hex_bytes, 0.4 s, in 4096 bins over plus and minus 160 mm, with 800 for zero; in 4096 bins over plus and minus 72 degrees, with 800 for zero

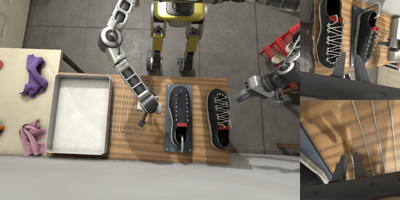R -9 965 126, 0 100 0, -98 0 18, 16. L 360 791 150, -51 81 -27, -86 -47 21, 20. Base. Camera 1866, -1 98 18, 100 1 0

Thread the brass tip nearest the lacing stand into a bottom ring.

80B7FC8A88017FB7D4DAC800800800800800800D08800800800
